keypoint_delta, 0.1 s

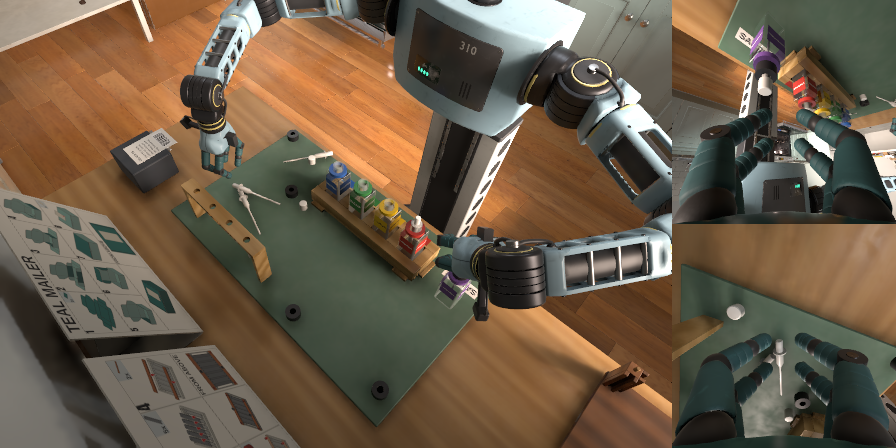R -268 774 704, 1 100 1, 41 -1 91, 23, tips 18 -20 131, 19 19 130, -19 20 131, -19 -21 130. L 225 630 378, 1 77 64, -100 -2 3, 24, tips 18 20 131, 19 -20 131, -19 -20 131, -19 20 131. Base. Camera 1659, 0 83 56, 100 -1 0

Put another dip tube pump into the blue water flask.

R500512494494499495498500503t500499501i500502501m500502501r500500501 L527476487505547412496546410t500500500i500501500m500500500r500499500 B500500500
